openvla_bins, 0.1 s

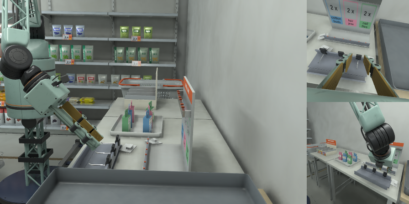R -197 121 949, 67 72 17, 1 22 -98, 50. Base. Camera 458, 2 -97 -22

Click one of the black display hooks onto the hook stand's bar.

128 128 127 129 128 128 72 128 128 128
